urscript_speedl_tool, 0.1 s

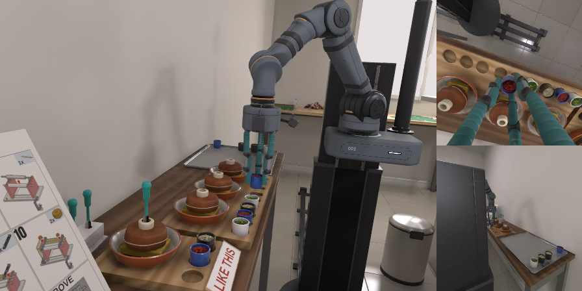R 123 282 867, 1 100 1, 73 0 -68, 36. Base. Camera 359, 1 22 98, 100 -5 0

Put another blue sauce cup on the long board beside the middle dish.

speedl(in_tool([-0.043, 0.021, 0.034, 0.00, 0.00, 0.00]), a=5)
rq_move(187)
set_base([0.000, 0.000, 0.00])
